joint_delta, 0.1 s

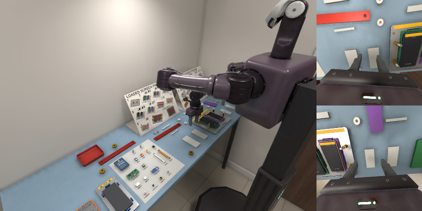R joints 84 61 -105 100 -70 -7 -63, 447 -310 90, 0 0 -100, 21 -98 0, 70. L joints 87 31 -111 109 -69 -9 -13, 390 99 90, -1 0 -100, 0 -100 0, 44. Torso joints 846. Base. Camera -250 796 774, 72 -47 -51, -55 -83 -1

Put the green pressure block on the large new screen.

R516543478455515524416500 L499499499498501499499500 T501 B500500500
